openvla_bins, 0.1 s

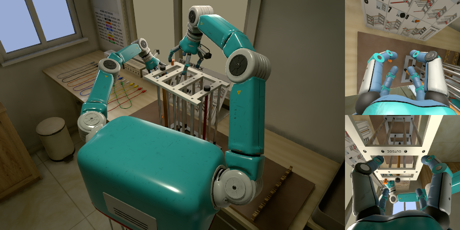R 48 -215 1001, -23 57 78, -97 -18 -16, 100, tips 0 -57 123, 57 0 123, 0 57 123, -56 0 123. L -65 -226 1409, 53 66 54, 83 -55 -14, 41, tips 0 30 124, 24 0 124, 0 -24 123, -25 0 124. Base. Camera 946, -3 -80 -61

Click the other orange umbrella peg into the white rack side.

128 128 128 128 128 128 202 128 128 128 128 128 128 128 128 128 128 128 128 128 138 135 113 97 117 52 128 126 126 118 128 125 128 137 125 138 128 125 128 128 128
